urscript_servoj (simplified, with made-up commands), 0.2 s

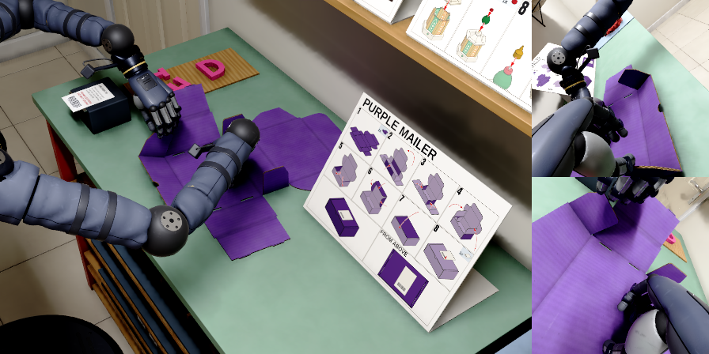R joints 59 22 -63 69 85 -66 -50, 583 -37 16, 2 0 -100, 10 100 0, 28, tips 15 15 123, 16 74 124, 6 44 73, -10 40 65, -21 40 58. L joints 68 50 -75 115 83 -51 -14, 463 78 116, 8 -8 -99, -27 96 -10, 24, tips 16 -27 124, 20 -66 125, 4 -67 126, -12 -66 122, -28 -69 109. Torso joints 682. Base. Camera 96 -1261 1182, 33 67 -67, 90 -44 -1
right: servoj([1.0259, 0.3776, -1.0996, 1.2114, 1.4863, -1.1480, -0.8714])
right: rq_move(180)
right: set_thumb([0.015, 0.015, 0.123])
right: set_index([0.016, 0.074, 0.124])
right: set_middle([0.006, 0.044, 0.073])
right: set_ring([-0.010, 0.040, 0.065])
right: set_little([-0.021, 0.040, 0.058])
left: servoj([1.1844, 0.8727, -1.3125, 2.0153, 1.4453, -0.8976, -0.2399])
left: rq_move(191)
left: set_thumb([0.016, -0.027, 0.124])
left: set_index([0.020, -0.066, 0.125])
left: set_middle([0.004, -0.067, 0.126])
left: set_ring([-0.012, -0.066, 0.122])
left: set_little([-0.028, -0.069, 0.109])
set_torso([0.682])
set_base([0.000, 0.000, 0.0000])

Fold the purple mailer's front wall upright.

right: servoj([0.9913, 0.3619, -1.1047, 1.1490, 1.4939, -1.1257, -0.9312])
right: rq_move(155)
right: set_thumb([0.015, 0.011, 0.124])
right: set_index([0.015, 0.083, 0.126])
right: set_ring([-0.010, 0.041, 0.064])
left: servoj([1.1370, 0.8867, -1.3158, 2.1105, 1.2382, -0.8367, 0.0209])
left: rq_move(192)
left: set_thumb([0.015, -0.027, 0.124])
left: set_middle([0.004, -0.067, 0.125])
set_torso([0.680])
set_base([0.000, 0.000, -0.0001])
